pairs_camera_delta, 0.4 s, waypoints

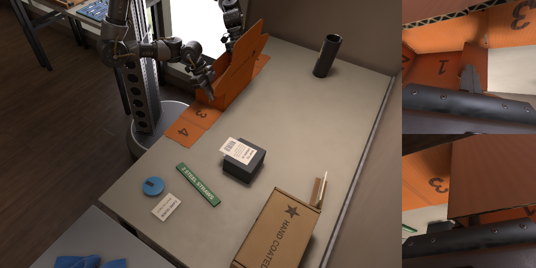R 46 -159 1213, 39 78 49, 56 -63 54, 2. L 193 -312 1304, 26 91 32, 87 -36 33, 0. Base. Camera 884, 1 -65 -76

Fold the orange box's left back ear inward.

R: position x=+0 y=+4 z=+3 rotation rx=-0.4 ry=+0.1 rz=-0.4 grip=-2 | L: position x=+12 y=+12 z=-10 rotation rx=+0.0 ry=-1.0 rz=-1.8 | base forward=+0 left=+0 turn_left=+0.0
